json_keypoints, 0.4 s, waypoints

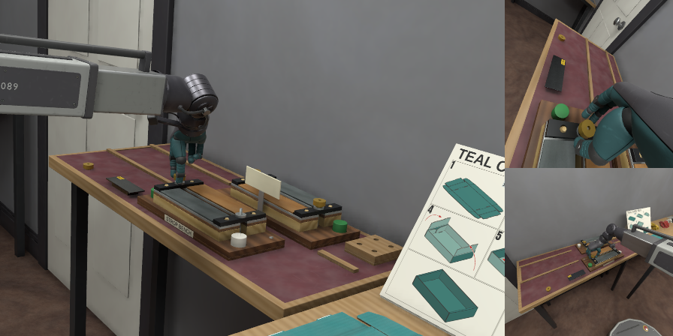R 631 286 78, 0 -1 -100, 18 98 -1, 31, tips 15 24 122, 23 70 123, 6 71 123, -8 31 78, -18 32 69. Base. Camera 200 -1090 527, 39 88 -28, 92 -38 9
{"arm": {"points": [631.7, 286.8, 197.8, 626.9, 260.8, 78.0, 636.1, 311.0, 77.6], "thumb": [15.5, 24.3, 122.3], "index": [23.4, 70.4, 123.1], "middle": [6.4, 70.5, 123.0], "ring": [-8.4, 31.0, 77.7], "little": [-18.0, 32.4, 69.3]}, "base": [0.0, 0.0, 0.000]}

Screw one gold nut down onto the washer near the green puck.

{"arm": {"points": [632.9, 285.1, 197.8, 650.3, 266.3, 77.9, 616.4, 303.9, 77.8], "thumb": [15.5, 24.4, 122.3], "index": [23.4, 70.3, 123.1], "ring": [-8.4, 31.4, 78.0], "little": [-17.9, 32.3, 71.0]}, "base": [-0.1, -0.3, 0.000]}
